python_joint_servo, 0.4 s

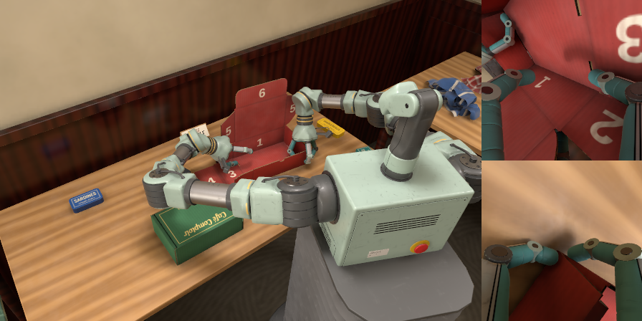R joints 86 -1 -106 49 -98 109 75, 502 16 789, -42 3 -91, -41 89 22, 15, tips 0 -14 129, 15 7 131, -14 8 131. L joints 65 63 -80 90 -66 47 109, 557 255 831, 36 -73 -59, -32 49 -81, 70, tips 0 46 147, 39 -23 147, -32 -19 148. Torso joints 286. Base. Camera -541 458 1796, 73 -14 -67, -18 -98 0
right.servo_j([1.493, -0.026, -1.855, 0.856, -1.714, 1.907, 1.309])
right.gripper.move(0.015)
right.move_thumb(0.000, -0.014, 0.129)
right.move_index(0.015, 0.007, 0.131)
right.move_middle(-0.014, 0.008, 0.131)
left.servo_j([1.141, 1.093, -1.399, 1.576, -1.154, 0.816, 1.901])
left.gripper.move(0.070)
left.move_thumb(0.000, 0.046, 0.147)
left.move_index(0.039, -0.023, 0.147)
left.move_middle(-0.032, -0.019, 0.148)
torso.move(0.286)
base.move(0.000, 0.000, 0.000)

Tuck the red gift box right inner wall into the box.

right.servo_j([1.474, -0.085, -1.900, 0.706, -1.696, 1.991, 1.156])
right.gripper.move(0.000)
right.move_thumb(0.000, 0.001, 0.119)
right.move_index(0.002, -0.001, 0.122)
right.move_middle(-0.005, 0.002, 0.124)
left.servo_j([1.109, 1.080, -1.392, 1.558, -1.129, 0.811, 1.863])
left.gripper.move(0.082)
left.move_thumb(0.000, 0.071, 0.146)
left.move_middle(-0.027, -0.016, 0.148)
